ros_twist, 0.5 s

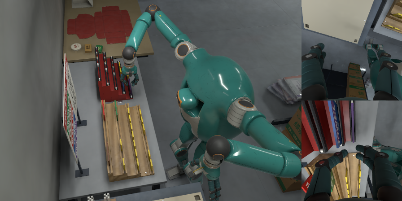R 309 -378 923, -1 -1 -100, -97 24 0, 19, tips 0 -19 146, 12 18 146, -12 17 146. L 332 407 1155, 0 0 -100, 0 -100 0, 126, tips 0 75 145, 12 -74 147, -12 -74 147. Base. Camera 717 689 2083, -30 -58 -76, -90 42 4

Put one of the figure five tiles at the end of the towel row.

right_twist: {linear: {x: 0.007, y: 0.230, z: -0.061}, angular: {x: -0.01, y: -0.01, z: 0.00}}
right_gripper: {position: 0.019}
right_thumb: {thumb_x: 0.000, thumb_y: 0.000, thumb_z: 0.000}
right_index: {index_x: 0.000, index_y: 0.000, index_z: 0.000}
right_middle: {middle_x: 0.000, middle_y: 0.000, middle_z: 0.000}
left_twist: {linear: {x: 0.000, y: 0.000, z: 0.000}, angular: {x: 0.00, y: 0.00, z: 0.00}}
left_gripper: {position: 0.126}
left_thumb: {thumb_x: 0.000, thumb_y: 0.000, thumb_z: 0.000}
left_index: {index_x: 0.000, index_y: 0.000, index_z: 0.000}
left_middle: {middle_x: 0.000, middle_y: 0.000, middle_z: 0.000}
cmd_vel: {linear: {x: 0.000, y: 0.000}, angular: {z: 0.000}}
